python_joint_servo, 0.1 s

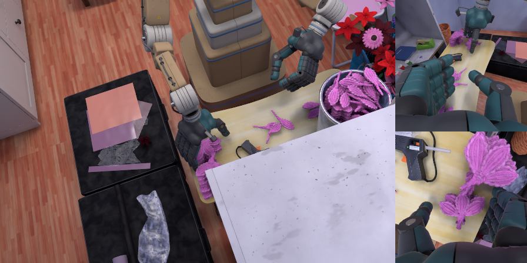R joints 35 22 76 26 -91 76, 655 -313 48, 25 8 -97, 33 -94 1, 144, tips 0 -87 180, 43 83 183, 14 83 183, -14 83 183, -43 83 183. L joints 22 2 108 47 -83 37, 575 10 189, 40 -75 -53, -91 -39 -15, 35, tips 0 33 180, 43 -29 183, 14 -29 183, -14 -29 183, -43 -29 183. Torso joints 364. Camera 1176 -348 1286, -43 2 -90, 31 94 -13
right.servo_j([0.618, 0.390, 1.330, 0.447, -1.597, 1.330])
right.gripper.move(0.144)
right.move_thumb(0.000, -0.087, 0.180)
right.move_index(0.043, 0.083, 0.183)
right.move_middle(0.014, 0.083, 0.183)
right.move_ring(-0.014, 0.083, 0.183)
right.move_little(-0.043, 0.083, 0.183)
left.servo_j([0.377, 0.039, 1.887, 0.823, -1.452, 0.650])
left.gripper.move(0.035)
left.move_thumb(0.000, 0.033, 0.180)
left.move_index(0.043, -0.029, 0.183)
left.move_middle(0.014, -0.029, 0.183)
left.move_ring(-0.014, -0.029, 0.183)
left.move_little(-0.043, -0.029, 0.183)
torso.move(0.364)

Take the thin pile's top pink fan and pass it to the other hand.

right.servo_j([0.624, 0.380, 1.298, 0.432, -1.564, 1.321])
right.move_thumb(0.000, -0.086, 0.180)
left.servo_j([0.369, 0.036, 1.895, 0.820, -1.447, 0.641])
left.gripper.move(0.036)
